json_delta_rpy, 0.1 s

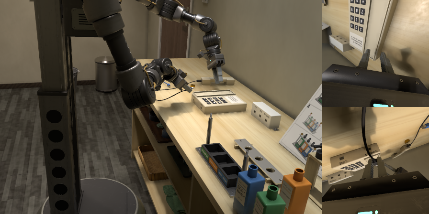R 461 85 77, 67 40 -63, -37 91 19, 13. L 629 175 91, 15 -54 -83, -16 82 -56, 31. Base. Camera 185 -1371 615, 10 91 -40, 100 -8 5

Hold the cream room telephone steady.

{"right": {"position": {"x": -7.2, "y": -3.0, "z": 0.2}, "rotation": {"roll": -3.8, "pitch": 2.3, "yaw": -2.7}, "grip": 0.00}, "left": {"position": {"x": 0.6, "y": 0.0, "z": -1.1}}}
